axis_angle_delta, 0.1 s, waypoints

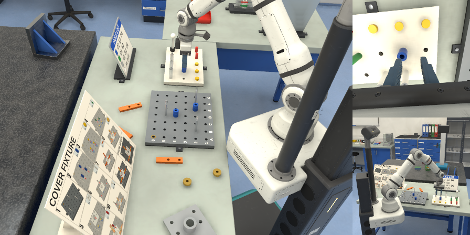R 595 160 936, 0 0 -100, -89 46 0, 34. Base. Camera -497 772 1816, 63 -34 -70, -44 -90 4

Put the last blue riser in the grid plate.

position: 1.6 -1.1 -1.9; rotation: 0.57 -0.78 -0.25 0.2
base: 0.1 0.0 0.0
